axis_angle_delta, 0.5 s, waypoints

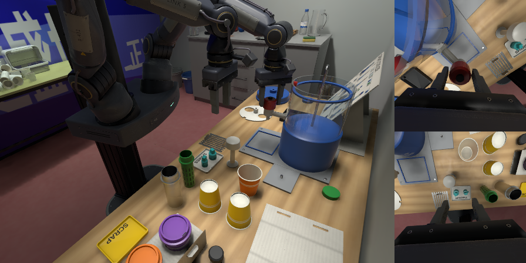R 465 -141 253, 0 0 -100, -26 -97 0, 50. L 590 48 188, 0 0 -100, -89 -46 0, 51. Base. Camera 632 -691 543, -35 76 -55, 93 37 -7

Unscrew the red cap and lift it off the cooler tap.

right position: 0.0 0.0 0.0
left position: 0.0 0.0 0.2; rotation: 0.00 0.00 -1.00 52.7
base: 0.0 0.0 0.0
